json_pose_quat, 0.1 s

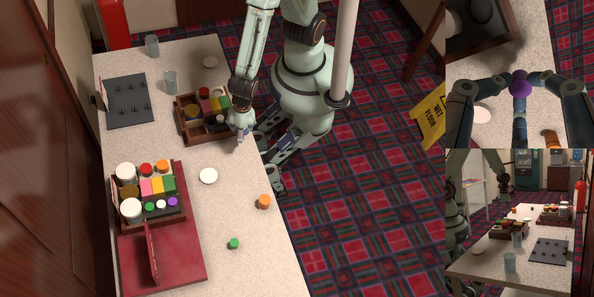R 256 249 82, 0 0 -100, -69 73 0, 22, tips 0 -18 146, 17 10 146, -17 10 146. Base. Camera 502 1058 1260, -12 -54 -83, -97 23 0
{"arm": {"position": [0.256, 0.249, 0.082], "rotation": [0.002, -0.370, 0.929, -0.001], "gripper": 0.022, "thumb": [0.000, -0.018, 0.146], "index": [0.017, 0.010, 0.146], "middle": [-0.017, 0.010, 0.146]}, "base": [0.000, 0.000, 0.000]}

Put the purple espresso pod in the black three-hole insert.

{"arm": {"position": [0.265, 0.204, 0.101], "rotation": [-0.019, -0.369, 0.929, -0.024], "gripper": 0.007, "thumb": [0.000, -0.010, 0.142], "index": [0.005, 0.003, 0.141], "middle": [-0.007, 0.004, 0.141]}}
